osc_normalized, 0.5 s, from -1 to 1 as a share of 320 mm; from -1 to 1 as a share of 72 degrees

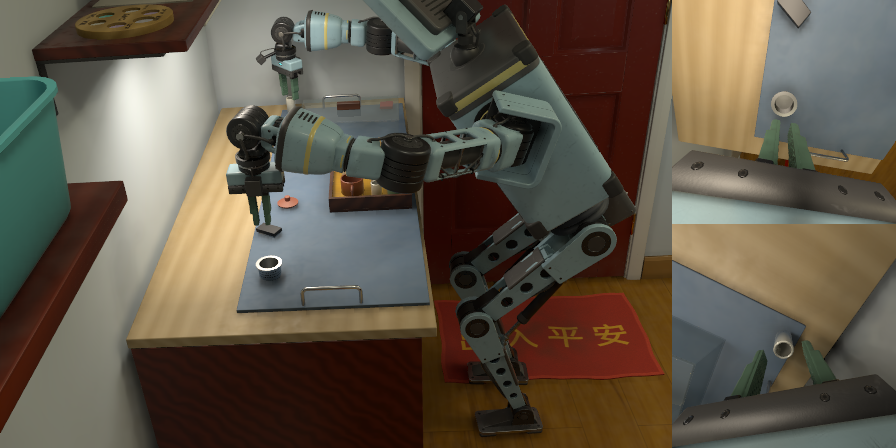R 646 -498 74, 0 0 -100, 64 -77 0, 50. L 615 435 156, 0 0 -100, -100 0 0, 13. Base. Camera 359 1755 931, 7 -85 -52, -100 -3 -7

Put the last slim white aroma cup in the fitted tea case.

[-0.001, 0.001, -0.059, 0.000, 0.000, 0.000, 0.09, 0.000, 0.000, 0.000, 0.000, 0.000, 0.000, 0.76, 0.000, 0.000, 0.000]
